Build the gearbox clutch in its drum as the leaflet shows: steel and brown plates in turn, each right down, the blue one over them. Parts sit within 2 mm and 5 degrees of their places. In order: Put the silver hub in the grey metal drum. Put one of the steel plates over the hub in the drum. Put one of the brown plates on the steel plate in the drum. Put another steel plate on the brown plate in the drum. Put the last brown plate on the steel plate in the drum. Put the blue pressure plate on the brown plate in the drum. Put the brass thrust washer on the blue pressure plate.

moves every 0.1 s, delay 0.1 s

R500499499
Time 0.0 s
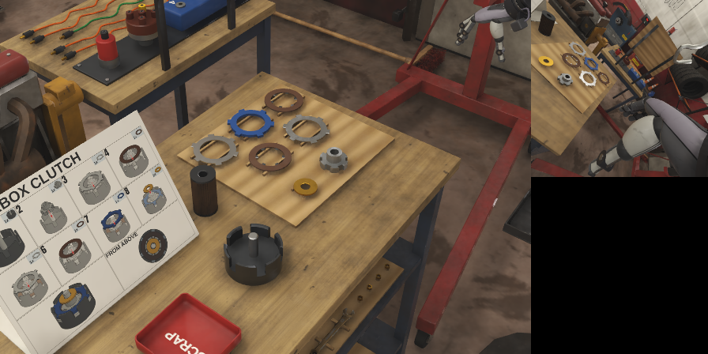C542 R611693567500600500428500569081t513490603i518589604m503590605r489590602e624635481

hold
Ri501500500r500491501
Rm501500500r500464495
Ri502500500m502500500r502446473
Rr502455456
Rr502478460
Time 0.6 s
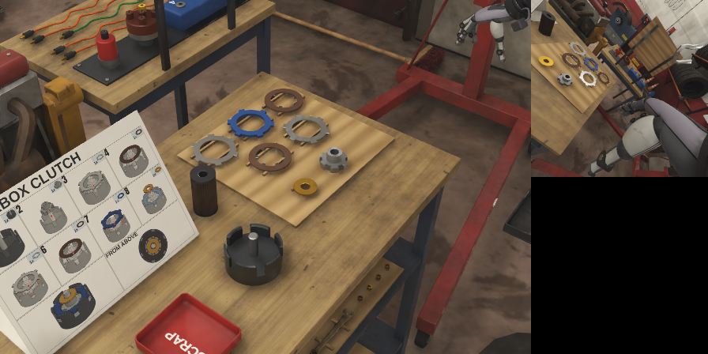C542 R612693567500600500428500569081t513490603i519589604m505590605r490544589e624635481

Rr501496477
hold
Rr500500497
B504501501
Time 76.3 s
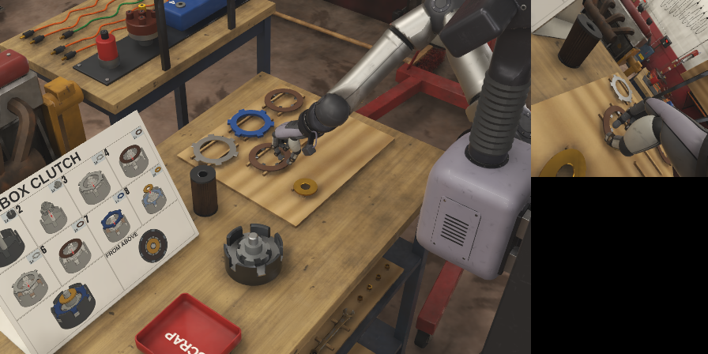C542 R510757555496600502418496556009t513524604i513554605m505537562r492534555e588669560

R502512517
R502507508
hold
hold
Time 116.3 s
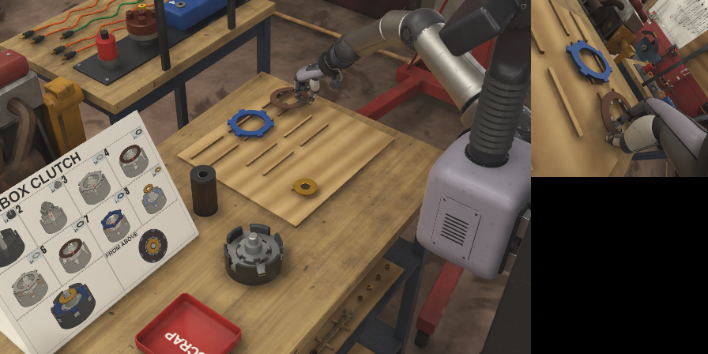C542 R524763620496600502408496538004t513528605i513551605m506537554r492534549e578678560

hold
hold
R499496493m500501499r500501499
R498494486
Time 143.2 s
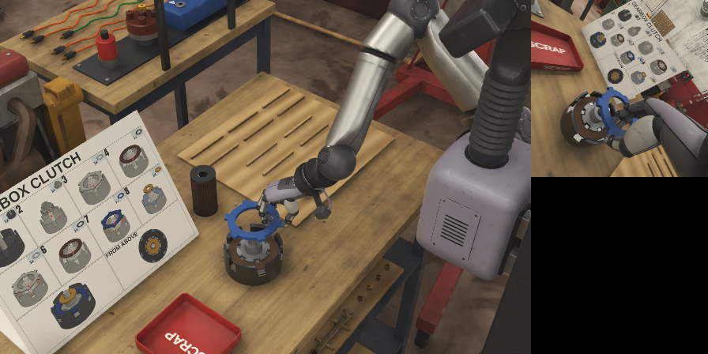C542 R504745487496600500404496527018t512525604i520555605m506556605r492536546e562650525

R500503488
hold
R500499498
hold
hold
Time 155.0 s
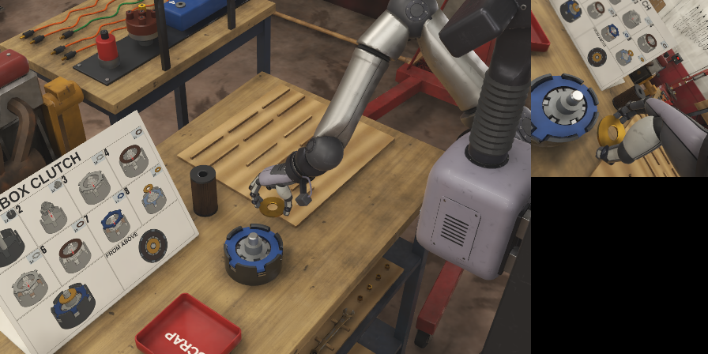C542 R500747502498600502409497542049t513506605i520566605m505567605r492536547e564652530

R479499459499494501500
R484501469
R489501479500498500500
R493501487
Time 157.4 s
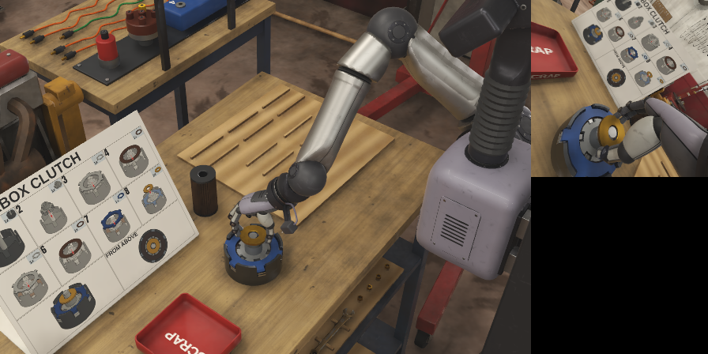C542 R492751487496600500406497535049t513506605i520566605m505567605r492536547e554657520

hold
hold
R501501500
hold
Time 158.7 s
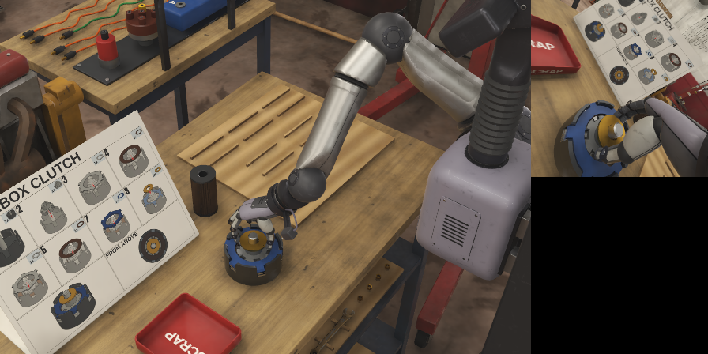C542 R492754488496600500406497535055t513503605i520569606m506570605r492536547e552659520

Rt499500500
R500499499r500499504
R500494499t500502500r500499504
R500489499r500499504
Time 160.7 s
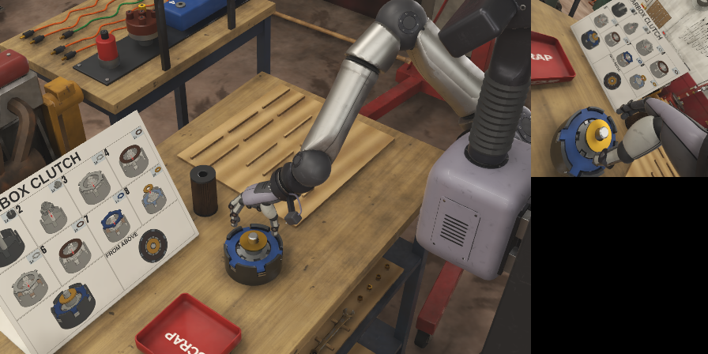C542 R494743487496600500406496535069t513498605i520580606m506580605r492534555e559652521

R524465490
R519473492
R513482495
R506490497
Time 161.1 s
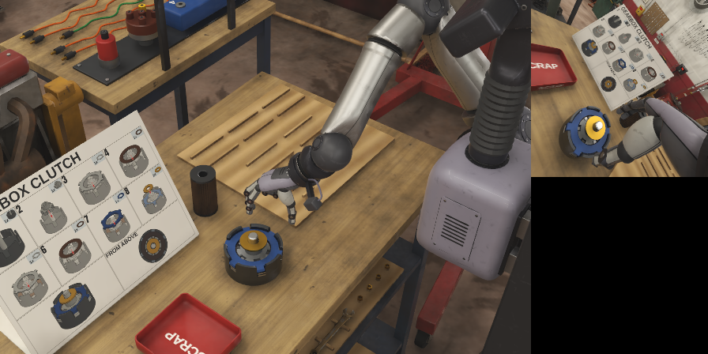C542 R502730484496600500406496535070t513498605i519580606m506580605r492534555e568644522

hold
hold
hold
hold
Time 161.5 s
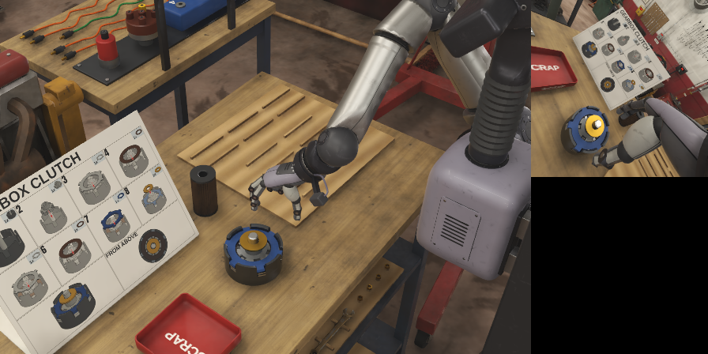C542 R503729483496600500406496535070t513498605i519580606m506580605r492534555e569643522

hold
hold
hold
hold
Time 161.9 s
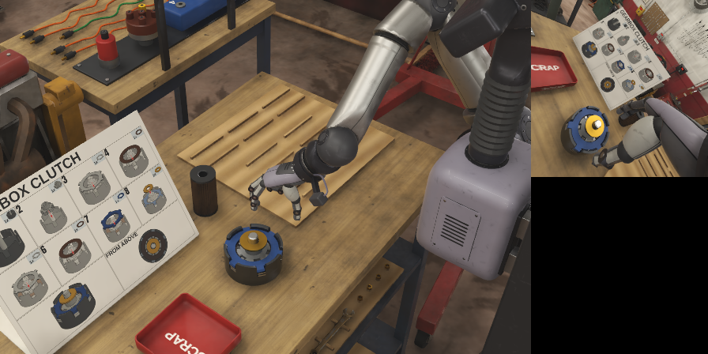C542 R503729483496600500406497535070t513498605i519580606m506580605r492534555e569643522

hold
hold
hold
hold
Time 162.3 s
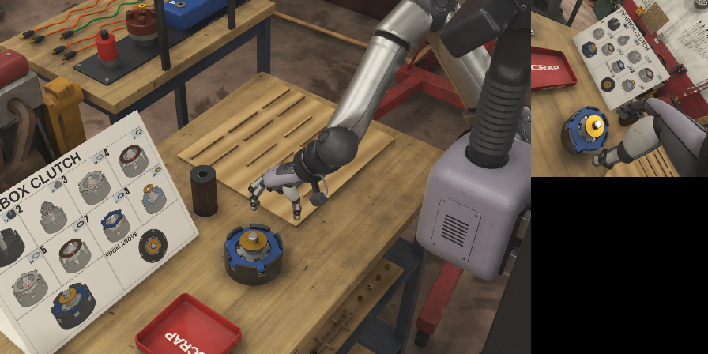C542 R503729483496600500406497535070t513498605i519580606m506580605r492534555e569643522

done
